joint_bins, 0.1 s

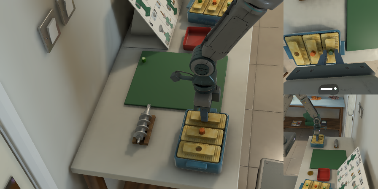R joints -36 24 -21 128 17 31 0, 428 122 82, 0 0 -100, 5 -100 0, 25. Torso joints 524. Base. Camera 245 924 1047, 30 -63 -72, -94 -31 -13

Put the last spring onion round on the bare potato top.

124 121 124 127 123 135 132 59 128 128 128 128
